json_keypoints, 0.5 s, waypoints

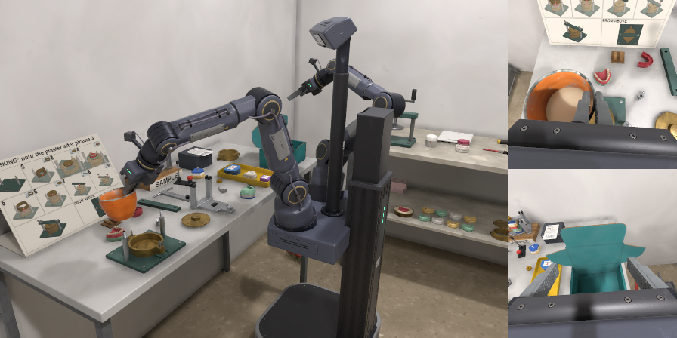R 273 -280 334, 82 0 -57, 0 -100 0, 110. L 365 638 197, 61 9 -79, 1 -99 -10, 8. Base. Camera -522 1384 677, 49 -80 -35, -85 -52 -1
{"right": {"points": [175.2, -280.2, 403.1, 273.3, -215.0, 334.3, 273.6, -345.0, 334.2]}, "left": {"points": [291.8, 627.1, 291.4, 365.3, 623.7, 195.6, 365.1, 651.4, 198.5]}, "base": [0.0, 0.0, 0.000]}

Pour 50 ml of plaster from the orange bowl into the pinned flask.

{"right": {"points": [174.7, -280.8, 403.1, 272.9, -215.5, 334.3, 273.2, -345.5, 334.1]}, "left": {"points": [220.8, 584.2, 249.3, 287.8, 582.6, 149.2, 288.3, 602.5, 151.3]}, "base": [-0.1, 0.1, 0.000]}
